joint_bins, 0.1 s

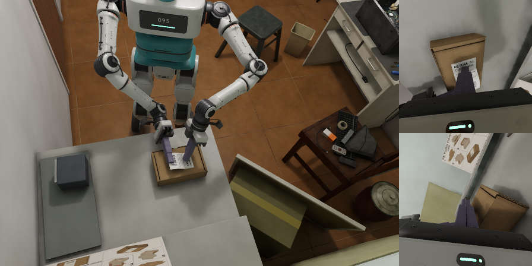R joints 78 -3 -130 71 -21 -67 -149, 662 89 936, 95 32 0, 9 -24 -97, 0. L joints 77 37 -81 85 -112 64 -22, 635 157 923, 44 -19 -88, 87 35 35, 0. Torso joints 384. Base. Camera 1199 95 2144, -49 8 -87, -5 99 12

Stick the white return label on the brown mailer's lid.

128 128 128 127 128 128 128 28 128 128 128 128 128 128 128 0 128 128 128 128
